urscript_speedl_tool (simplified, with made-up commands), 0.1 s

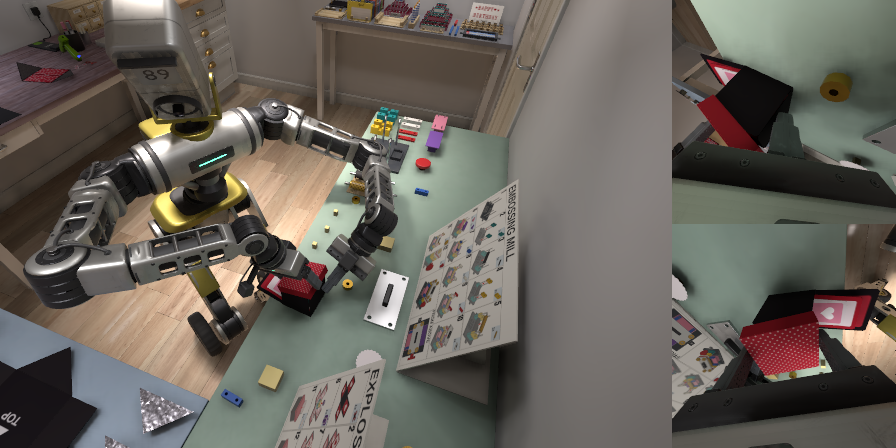R -68 681 468, 38 91 16, -86 29 42, 86. L -2 725 479, -58 71 -41, 79 34 -52, 0. Base. Camera 774, 2 72 69, 100 -2 0

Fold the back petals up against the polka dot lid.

right: speedl(in_tool([0.000, 0.000, 0.000, 0.00, 0.00, 0.00]), a=5)
right: rq_move(61)
left: speedl(in_tool([0.000, 0.000, 0.000, 0.00, 0.00, 0.00]), a=5)
left: rq_move(254)
set_base([0.000, 0.000, 0.00])
